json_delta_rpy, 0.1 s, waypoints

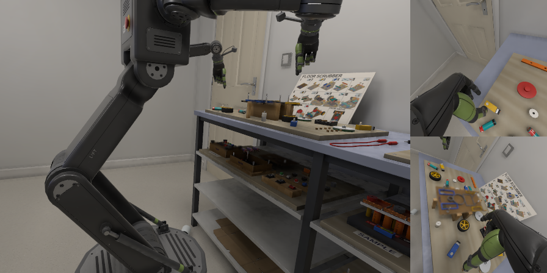R 530 -188 1046, -1 0 -100, 72 69 -1, 72, tips 15 -12 123, 15 105 124, 6 43 74, -10 40 66, -21 38 60. L 560 375 987, 12 -31 -94, -50 -84 21, 17, tips 15 -24 124, 15 -70 126, 7 -43 74, -10 -40 66, -21 -39 60. Base. Camera -198 -823 957, 47 86 -20, 88 -46 6

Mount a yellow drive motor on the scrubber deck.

{"right": {"position": {"x": -0.1, "y": 0.4, "z": 0.4}, "rotation": {"roll": 0.0, "pitch": 0.1, "yaw": -0.8}, "thumb": {"thumb_x": -0.2, "thumb_y": 0.3, "thumb_z": 0.1}, "index": {"index_x": 0.0, "index_y": 0.3, "index_z": 0.5}, "middle": {"middle_x": 0.0, "middle_y": 0.0, "middle_z": -0.1}, "ring": {"ring_x": -0.1, "ring_y": 0.1, "ring_z": -0.2}, "little": {"little_x": 0.5, "little_y": 0.0, "little_z": 0.4}}, "left": {"position": {"x": 2.2, "y": -3.9, "z": -18.7}, "rotation": {"roll": 3.9, "pitch": 4.8, "yaw": 6.7}, "grip": 0.47, "thumb": {"thumb_x": 0.0, "thumb_y": 23.0, "thumb_z": 0.0}, "index": {"index_x": 0.0, "index_y": -23.0, "index_z": 0.0}, "middle": {"middle_x": -0.1, "middle_y": -0.4, "middle_z": -0.1}, "ring": {"ring_x": -0.1, "ring_y": 0.0, "ring_z": -0.1}, "little": {"little_x": 0.2, "little_y": 0.0, "little_z": 0.1}}, "base": {"forward": 0.2, "left": 0.0, "turn_left": 0.0}}
